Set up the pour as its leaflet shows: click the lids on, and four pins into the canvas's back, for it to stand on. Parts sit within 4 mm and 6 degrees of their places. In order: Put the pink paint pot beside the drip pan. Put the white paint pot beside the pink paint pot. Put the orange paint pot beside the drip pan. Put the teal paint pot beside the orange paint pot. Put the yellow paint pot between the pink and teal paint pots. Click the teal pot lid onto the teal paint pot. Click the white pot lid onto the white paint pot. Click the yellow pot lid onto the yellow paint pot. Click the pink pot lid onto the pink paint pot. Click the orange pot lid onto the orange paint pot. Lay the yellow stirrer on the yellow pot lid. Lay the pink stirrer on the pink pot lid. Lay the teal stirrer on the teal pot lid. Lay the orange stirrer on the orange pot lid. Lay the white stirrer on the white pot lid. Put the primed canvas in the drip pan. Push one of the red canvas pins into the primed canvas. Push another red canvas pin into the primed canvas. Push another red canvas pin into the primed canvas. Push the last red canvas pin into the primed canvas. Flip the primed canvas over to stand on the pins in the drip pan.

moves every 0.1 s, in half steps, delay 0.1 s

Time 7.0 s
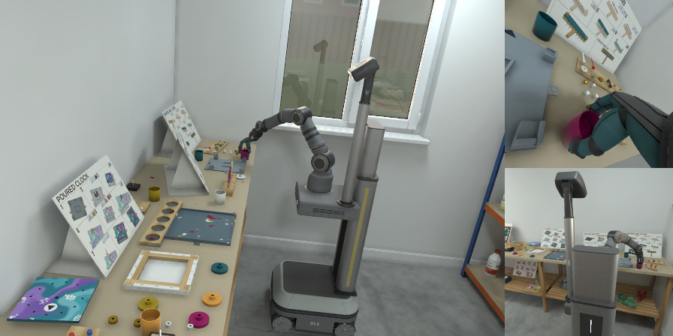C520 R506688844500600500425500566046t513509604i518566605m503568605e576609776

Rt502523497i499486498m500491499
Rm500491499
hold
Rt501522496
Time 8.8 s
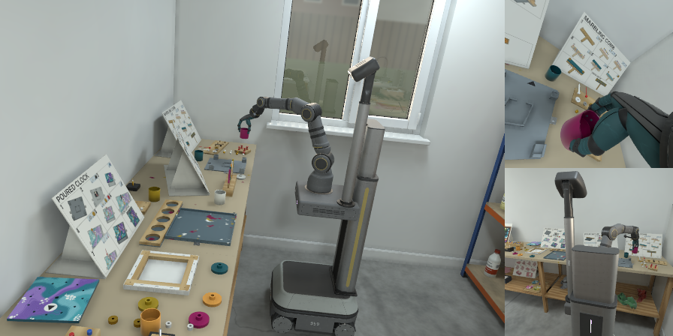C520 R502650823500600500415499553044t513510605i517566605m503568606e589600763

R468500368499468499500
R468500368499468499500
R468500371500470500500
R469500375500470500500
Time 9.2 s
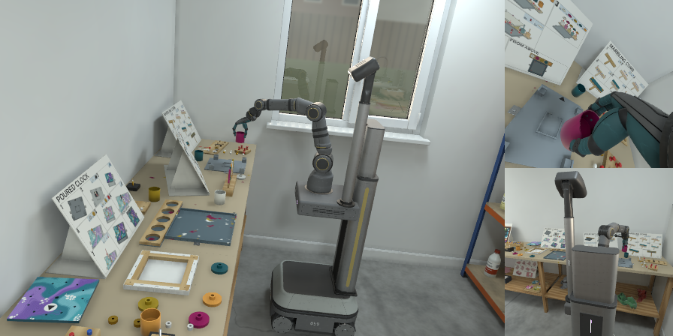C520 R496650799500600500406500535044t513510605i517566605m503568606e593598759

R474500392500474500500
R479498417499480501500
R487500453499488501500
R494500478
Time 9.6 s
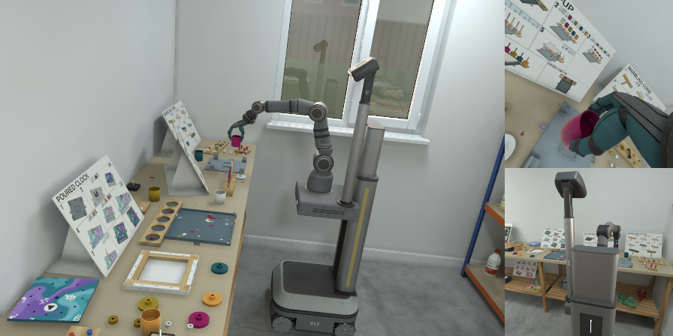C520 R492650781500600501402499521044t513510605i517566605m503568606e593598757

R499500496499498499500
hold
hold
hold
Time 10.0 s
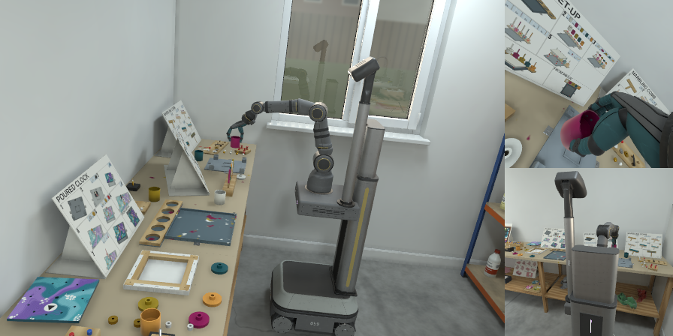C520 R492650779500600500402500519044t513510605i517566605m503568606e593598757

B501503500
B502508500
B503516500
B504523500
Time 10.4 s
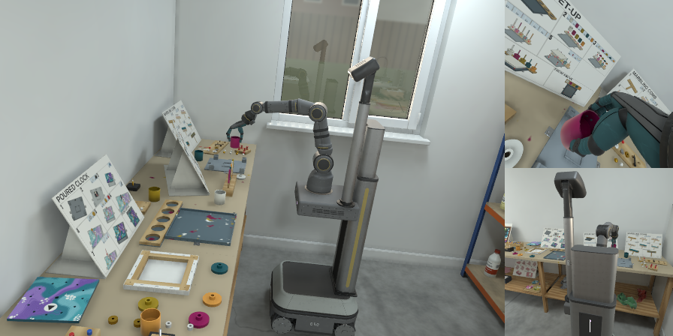C520 R491650777500600500402500519044t513510605i517566605m503568606e592598754

B506529500
B508535500
B509541499
B509547499
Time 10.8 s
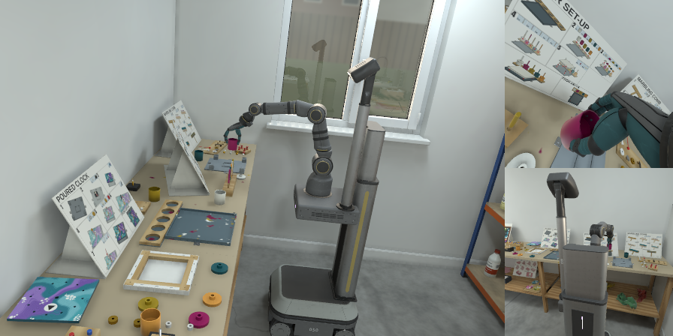C520 R488650766500600500402500519044t513510605i517566605m503568606e590598745

B510552499
B512557500
B513562500
B514566499
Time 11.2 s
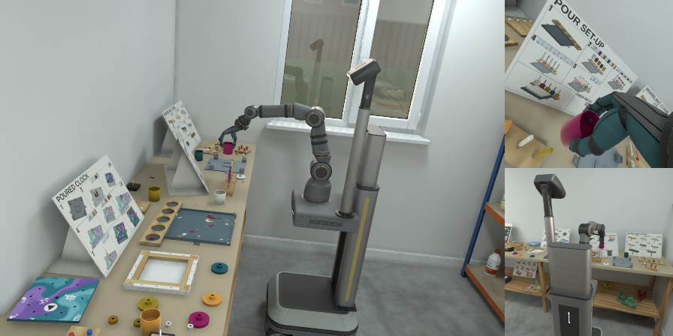C520 R481650742500600500402500519044t513510605i517566605m503568606e583598719

B514569499
B515572499
B515575500
B516577499
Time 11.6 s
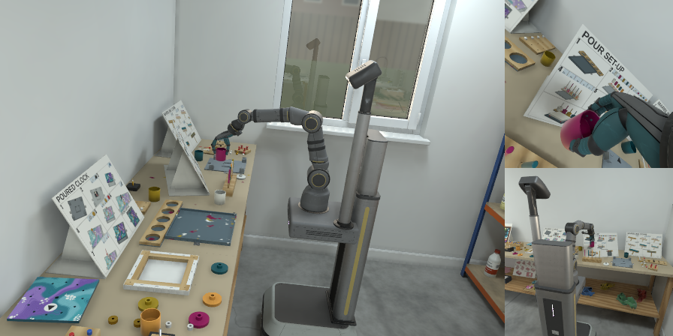C520 R475650718500600500402500520044t513510605i517566605m503568606e577598698

B516578499
B516578499
B516578499
B516577499
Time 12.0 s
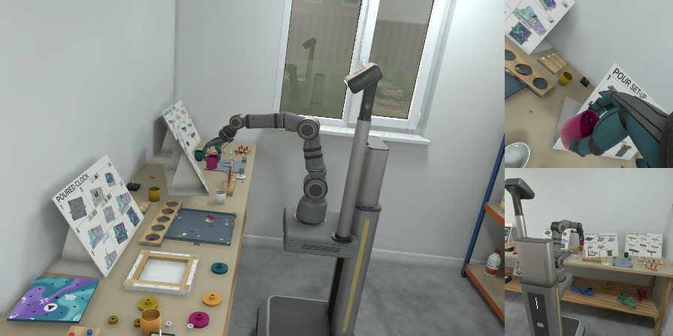C520 R466650683500600500402500520044t513510605i517566605m503568606e567598660

B516576499
B515574500
B515572500
B514569499
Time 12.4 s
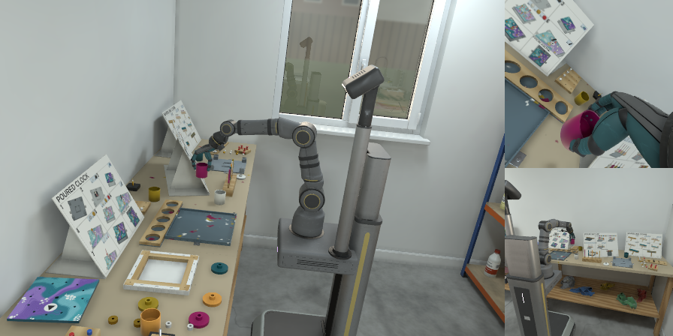C520 R458650654500600500402500520044t513510605i517566605m503568606e559598631

B513565499
B512561499
B512557500
B511552500
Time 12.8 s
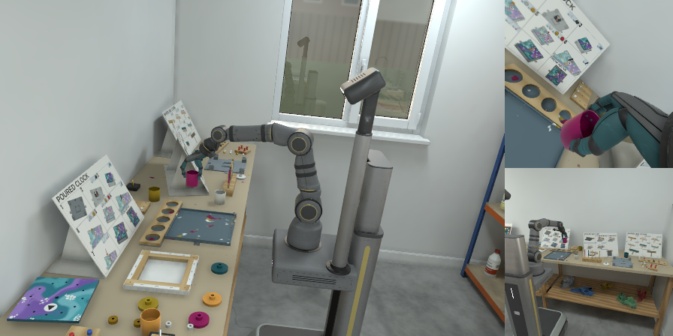C520 R452650632500600500402500520044t513510605i517566605m503568606e554598612

B510547500
B508541499
B507535499
B506528500
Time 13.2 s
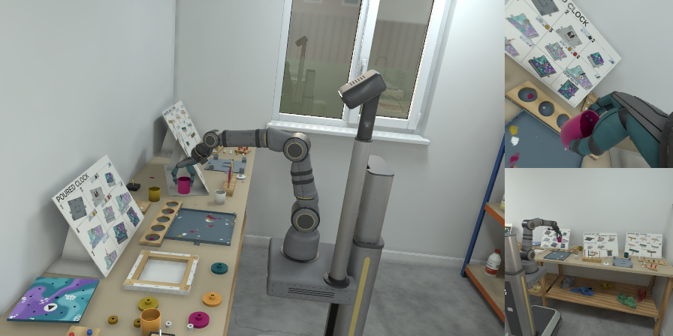C520 R446650613500600500402500520044t513510605i517566605m503568606e548598589

B505522500
B503515500
B502508500
hold
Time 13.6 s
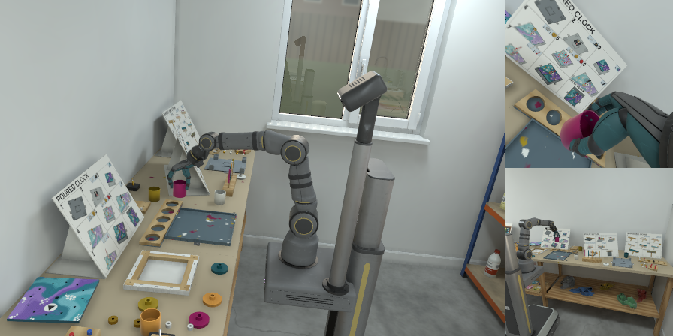C520 R444650606500600500402500520044t513510605i517566605m503568606e546598583

hold
hold
hold
R482520498
R461544495
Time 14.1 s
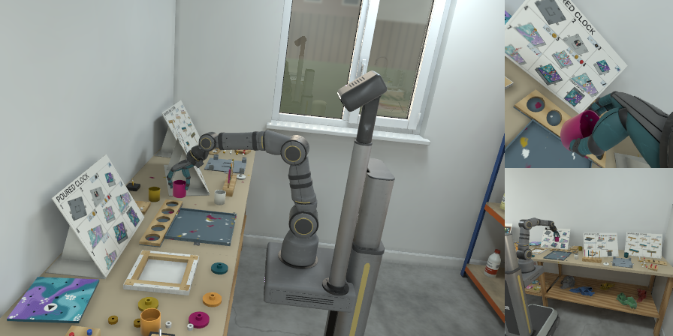C520 R444650606500600500402500520044t513510605i517566605m503568606e546598583

R440568489
R430576487
R429584486
R433586488
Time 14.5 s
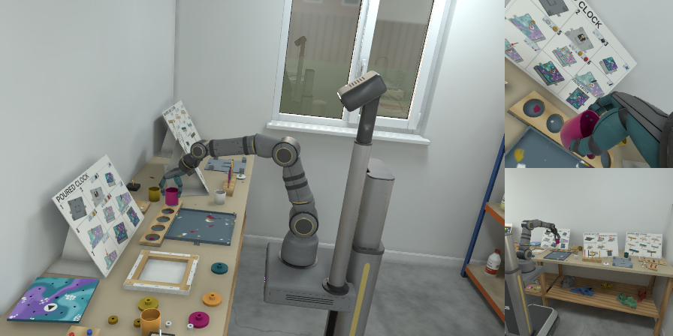C520 R436660605501600500402501521044t513510605i517566605m503568606e537601583

R448586490
R466578495
R485560498
R494540500
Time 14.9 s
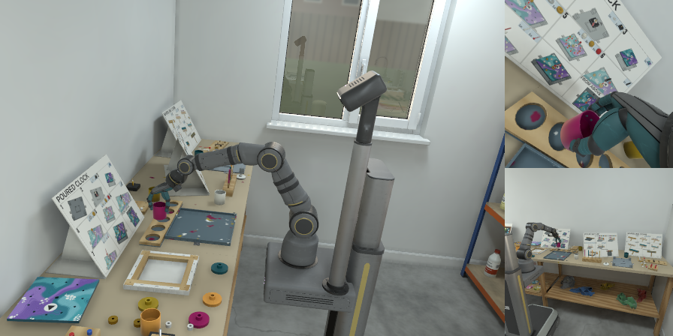C520 R426677603501600500402501520044t513510605i517566605m503568606e524608584

R499520501
hold
hold
R500500500500498500500
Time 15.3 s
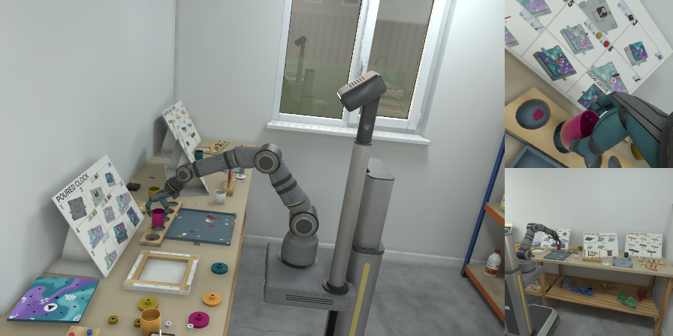C520 R425681603500600500402500520044t513510605i517566605m503568606e524608584

hold
hold
hold
R500514500
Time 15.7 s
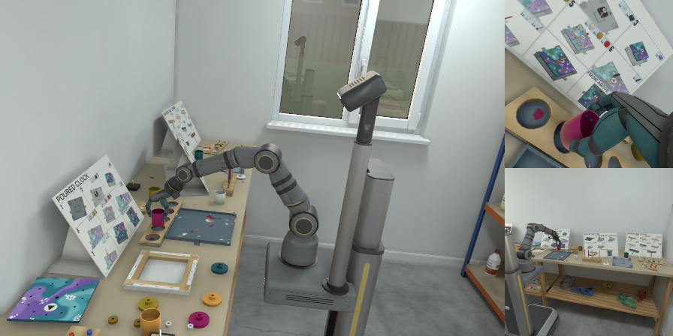C520 R425681603500600500402500520044t513510605i517566605m503568606e524608584

R500528500
R500536500t500521496m501491498
R500532500
R500522500
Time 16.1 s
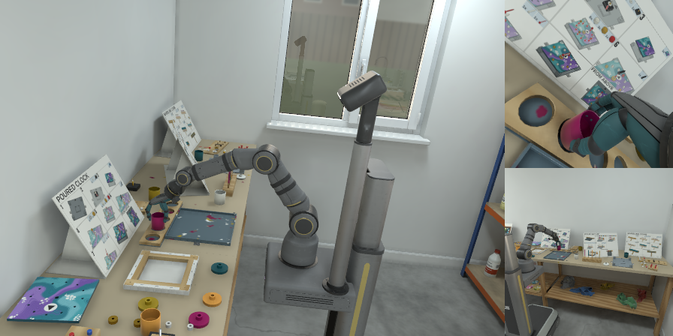C520 R425686602500600500402500520045t512509605i518566605m503567605e522609585

R501516501
R502512506
hold
hold
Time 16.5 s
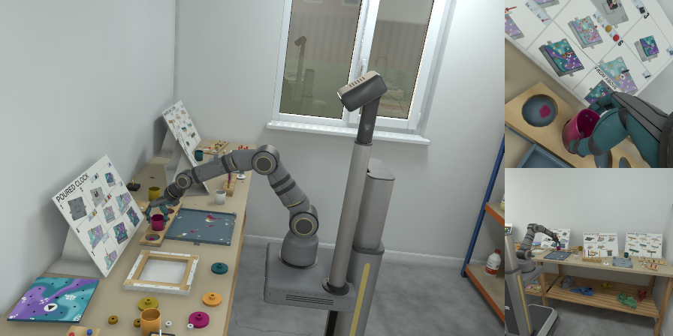C520 R425687602500600500402500519044t513509604i518566605m504567605e522610584

R501496507
R501486507
R501474507
R501470504
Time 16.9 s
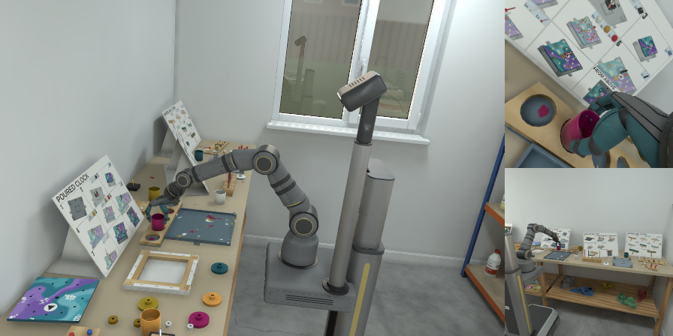C520 R425685603500600500402500520044t512509604i518566605m504567605e522609585

R501470501
R500478500
R500486500
hold
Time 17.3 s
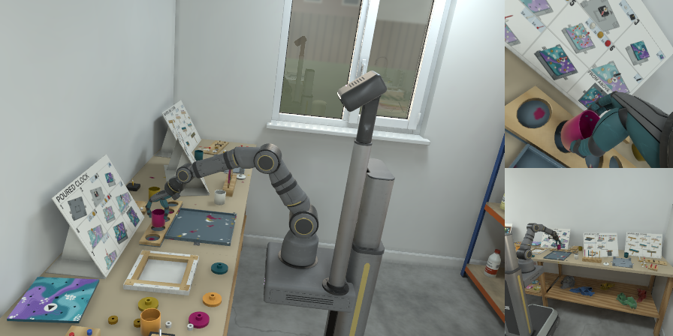C520 R425681603500600500402500520044t512509604i518566605m504567605e524608584

Rt502522496
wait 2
R499514501497500500500
R499528501494500502500
R499536501
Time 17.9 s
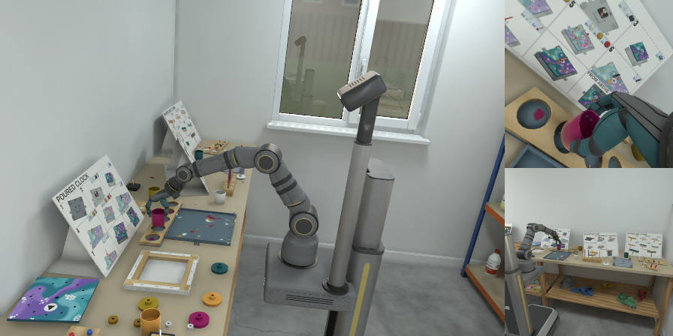C520 R425682603500600499402500520044t512509604i518566605m504567605e523609585

R499532501
R500522500t503522497
R499516501
hold
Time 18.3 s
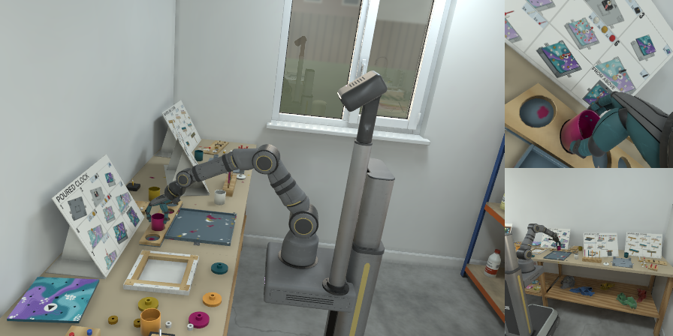C520 R425687602499600497402499519045t513509604i518565605m504567605e522610586

R500510506
hold
hold
R501496507
R501484507
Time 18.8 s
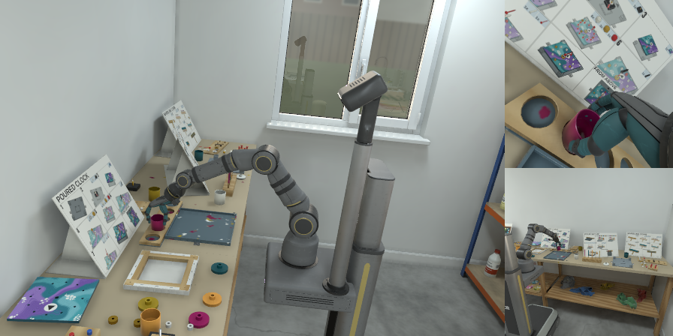C520 R425687602499600497402499519044t514508605i518565605m504566605e522610586

R501474507
R500468503
R500470500
R500478500
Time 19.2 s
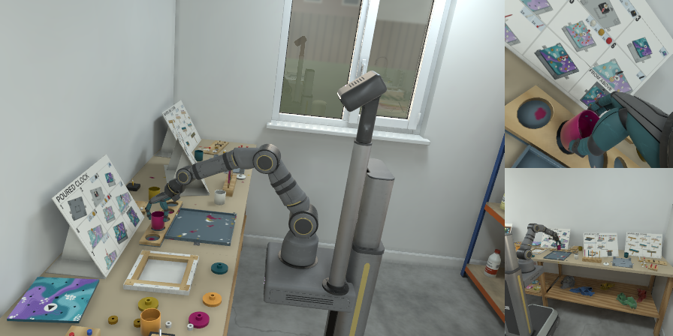C520 R425683603499600497402500520044t514509605i518565605m504567605e523609586

R500486500
hold
hold
hold
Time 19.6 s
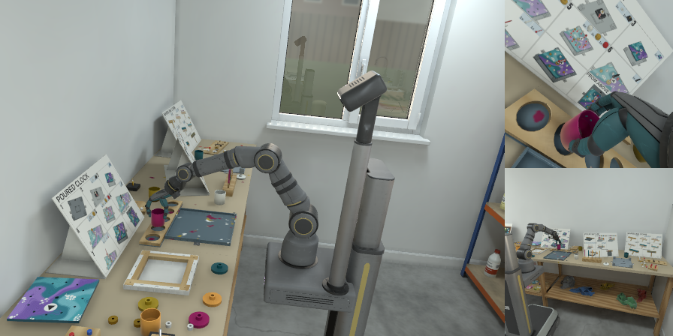C520 R425681603499600497402500520044t514509605i518565605m504567605e524608585

R500514503499500499500
R500528503497500497500
R500536503
R499532501
R501524501
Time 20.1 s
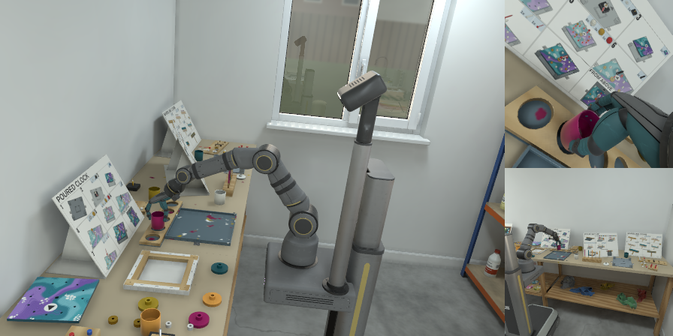C520 R425685603500600496402501520044t514509605i518565605m504567605e522610586

R500516503
hold
Rt499523496m501493499
hold
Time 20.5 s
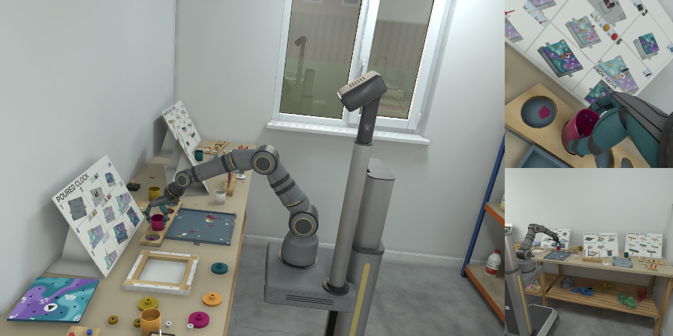C520 R425687602500600496402501519044t515508605i518565605m504566605e521610586

hold
R501496507
R501484507
R501474507
R500468503
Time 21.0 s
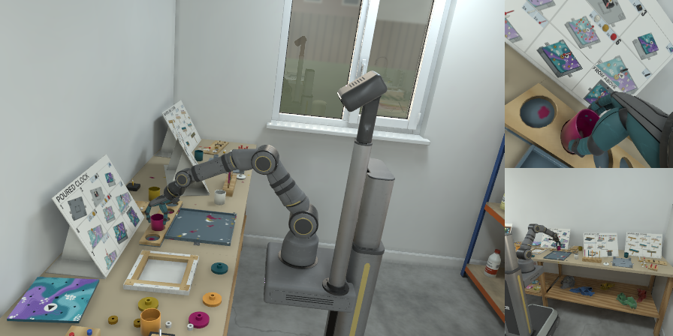C520 R425686603501600496402501520045t513509605i518565605m504567605e522610586

R500470500
R500478500
R500486500
hold
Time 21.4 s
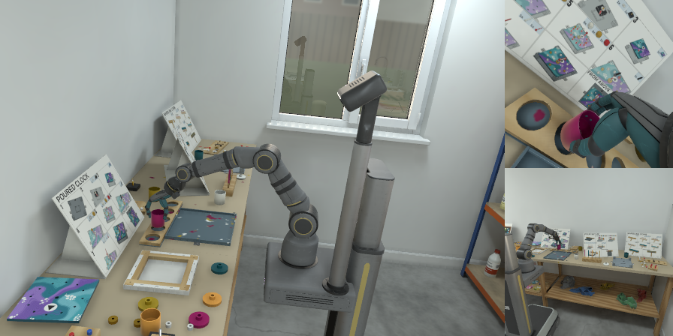C520 R425681603500600496402501520044t512509605i518565605m504567606e523609586

R500496500
hold
hold
R501508499496500501500
R503516497t503523496m500492498
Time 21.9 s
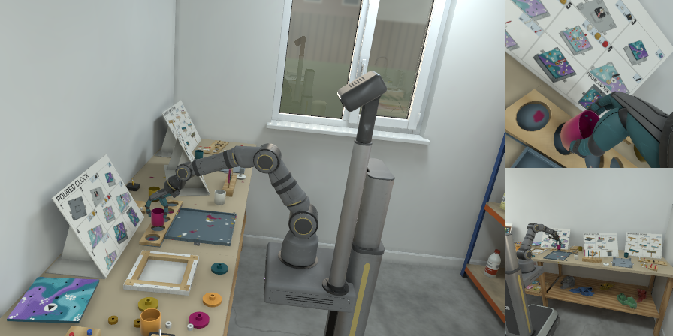C520 R425681603500600496402501520044t512509605i518565605m504567606e523609586

R504522499496500501500
R501522499
R500522500499500501500
R500522500
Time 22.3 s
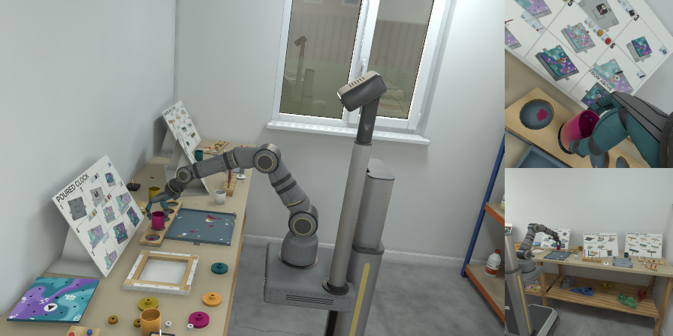C520 R425684602500600494402501520044t513509605i518565605m504567605e523609587

R501516501
R500510500
R500508497
R500508497
